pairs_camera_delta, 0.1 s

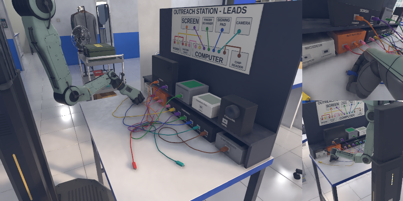R -94 7 1353, 23 64 73, 87 19 -45, 4, tips 23 40 128, 24 73 131, 8 52 89, -13 48 79. Camera 566, -1 -91 -42

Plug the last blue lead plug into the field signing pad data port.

position x=+0 y=+2 z=+1 rotation rx=-0.1 ry=+0.0 rz=+0.1 grip=-4 thumb thumb_x=+0 thumb_y=+2 thumb_z=+0 index index_x=+1 index_y=-5 index_z=+0 middle middle_x=+0 middle_y=+0 middle_z=+1 ring ring_x=+0 ring_y=+0 ring_z=+1
